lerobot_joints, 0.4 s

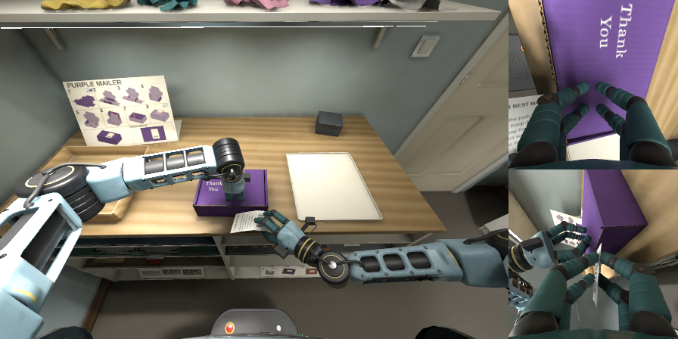R joints 56 56 -113 131 -53 -42 -73, 381 -25 104, 68 69 -26, -20 -17 -97, 0, tips 18 1 128, 19 15 129, -19 8 130, -19 -4 130. L joints 73 29 -87 102 -119 84 73, 485 59 96, 24 0 -97, 97 -1 24, 9, tips 19 11 131, 19 -13 132, -19 -13 132, -19 12 131. Torso joints 752. Base. Head 0 49. Camera 131 -1 610, 66 0 -75, 0 -100 0
{"right_j1.pos": 56.0, "right_j2.pos": 56.3, "right_j3.pos": -113.3, "right_j4.pos": 130.8, "right_j5.pos": -53.0, "right_j6.pos": -42.3, "right_j7.pos": -72.9, "right_grip.pos": 0, "right_thumb_x.pos": 18.5, "right_thumb_y.pos": 0.9, "right_thumb_z.pos": 128.1, "right_index_x.pos": 18.6, "right_index_y.pos": 14.7, "right_index_z.pos": 128.7, "right_middle_x.pos": -18.6, "right_middle_y.pos": 7.9, "right_middle_z.pos": 130.3, "right_ring_x.pos": -18.6, "right_ring_y.pos": -4.0, "right_ring_z.pos": 130.2, "left_j1.pos": 73.2, "left_j2.pos": 28.5, "left_j3.pos": -86.9, "left_j4.pos": 101.5, "left_j5.pos": -119.0, "left_j6.pos": 83.9, "left_j7.pos": 73.1, "left_grip.pos": 8, "left_thumb_x.pos": 18.7, "left_thumb_y.pos": 11.5, "left_thumb_z.pos": 130.8, "left_index_x.pos": 18.6, "left_index_y.pos": -13.3, "left_index_z.pos": 131.7, "left_middle_x.pos": -18.6, "left_middle_y.pos": -13.5, "left_middle_z.pos": 131.6, "left_ring_x.pos": -18.6, "left_ring_y.pos": 12.2, "left_ring_z.pos": 130.9, "t1.pos": 752.0, "forward.pos": 0.0, "left.pos": 0.0, "turn_left.pos": 0.0, "pan.pos": 0.0, "tilt.pos": 48.7}

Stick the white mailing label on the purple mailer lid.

{"right_j1.pos": 57.2, "right_j2.pos": 57.0, "right_j3.pos": -113.2, "right_j4.pos": 132.7, "right_j5.pos": -50.8, "right_j6.pos": -42.4, "right_j7.pos": -74.7, "right_grip.pos": 0, "right_thumb_x.pos": 18.5, "right_thumb_y.pos": 2.8, "right_thumb_z.pos": 127.2, "right_index_x.pos": 18.6, "right_index_y.pos": 11.6, "right_index_z.pos": 127.5, "right_middle_x.pos": -18.6, "right_middle_y.pos": -3.9, "right_middle_z.pos": 124.4, "right_ring_x.pos": -18.6, "right_ring_y.pos": 7.4, "right_ring_z.pos": 124.3, "left_j1.pos": 79.2, "left_j2.pos": 33.5, "left_j3.pos": -83.6, "left_j4.pos": 98.5, "left_j5.pos": -110.3, "left_j6.pos": 87.4, "left_j7.pos": 52.3, "left_grip.pos": 23, "left_thumb_x.pos": 18.8, "left_thumb_y.pos": 19.0, "left_thumb_z.pos": 130.8, "left_index_x.pos": 18.6, "left_index_y.pos": -21.1, "left_index_z.pos": 131.2, "left_middle_x.pos": -18.6, "left_middle_y.pos": -21.2, "left_middle_z.pos": 131.2, "left_ring_x.pos": -18.6, "left_ring_y.pos": 18.7, "left_ring_z.pos": 130.9, "t1.pos": 752.0, "forward.pos": 0.0, "left.pos": 0.1, "turn_left.pos": 0.0, "pan.pos": -0.1, "tilt.pos": 48.5}
